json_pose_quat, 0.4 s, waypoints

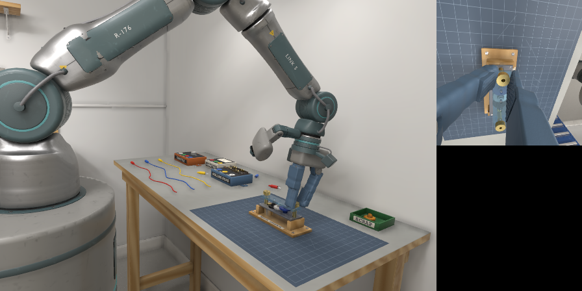R 585 -129 75, -17 4 -98, -97 18 18, 18. Base. Camera 35 -644 344, 52 84 -17, 85 -52 4
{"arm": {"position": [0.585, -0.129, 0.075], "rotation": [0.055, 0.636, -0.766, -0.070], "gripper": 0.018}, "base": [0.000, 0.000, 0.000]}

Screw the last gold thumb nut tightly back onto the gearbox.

{"arm": {"position": [0.591, -0.124, 0.075], "rotation": [0.019, 0.183, -0.979, -0.088], "gripper": 0.000}, "base": [0.000, -0.001, 0.000]}
